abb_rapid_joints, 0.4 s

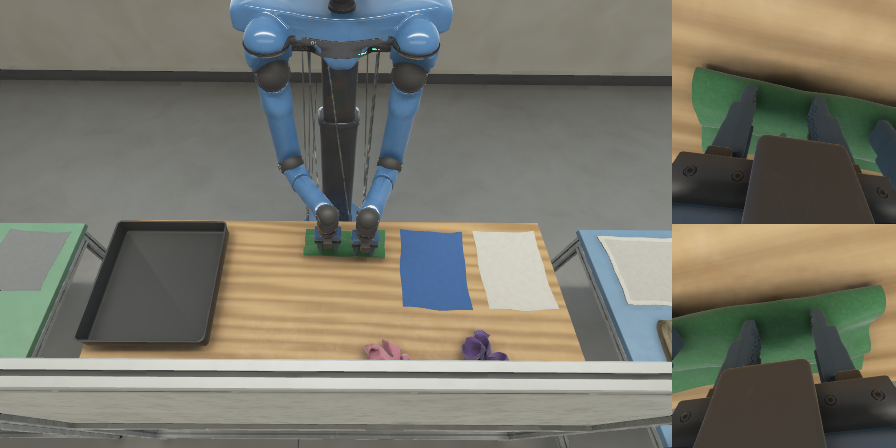R joints -28 4 103 0 -107 28, 413 -41 44, -1 0 -100, 0 -100 0, 50. L joints -19 3 105 0 -107 19, 429 93 45, 0 0 -100, 0 -100 0, 50. Torso joints 756. Base. Camera 1092 -19 1278, -54 1 -84, 0 100 1
T_ROB_R: MoveAbsJ [-27.8,4.1,102.7,-0.1,-107.2,27.9], vmax, fine, tool0;
T_ROB_R: g_MoveTo 49.6;
T_ROB_L: MoveAbsJ [-19.3,2.8,104.5,0.1,-107.2,19.1], vmax, fine, tool0;
T_ROB_L: g_MoveTo 50.2;
Set_torso [756.2];
Set_base [0.0,0.0,0.0];

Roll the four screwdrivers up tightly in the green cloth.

T_ROB_R: MoveAbsJ [-27.7,4.1,102.5,-0.1,-106.9,27.9], vmax, fine, tool0;
T_ROB_L: MoveAbsJ [-19.3,2.8,104.2,0.1,-106.8,19.0], vmax, fine, tool0;
Set_base [-0.1,0.0,0.0];
